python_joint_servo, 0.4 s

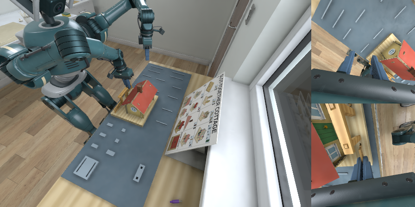R joints 119 -9 -118 107 -84 57 -160, 337 84 76, 24 1 -97, -97 -1 -24, 3. L joints 131 51 -117 112 -65 87 83, 404 223 231, 2 -1 -100, 47 -88 2, 42. Torso joints 298. Base. Camera 710 -463 679, -21 62 -76, 93 37 5
right.servo_j([2.068, -0.162, -2.051, 1.872, -1.458, 1.000, -2.784])
right.gripper.move(0.003)
left.servo_j([2.290, 0.894, -2.033, 1.962, -1.134, 1.510, 1.442])
left.gripper.move(0.042)
torso.move(0.298)
base.move(0.000, 0.000, 0.000)

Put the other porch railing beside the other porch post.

right.servo_j([2.048, -0.147, -2.041, 1.877, -1.477, 1.019, -2.780])
right.gripper.move(0.000)
